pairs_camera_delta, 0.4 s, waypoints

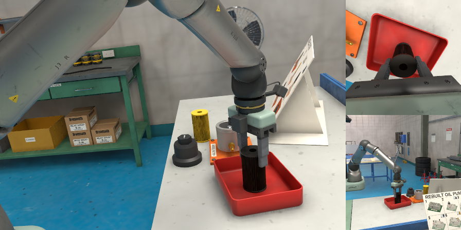R 191 99 795, 13 93 33, 49 23 -84, 55. Base. Camera 1315, -13 -94 -33

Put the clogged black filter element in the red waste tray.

position x=-1 y=+0 z=+0 rotation rx=-0.2 ry=-0.1 rz=+0.4 grip=+34 | base forward=+0 left=+0 turn_left=+0.0
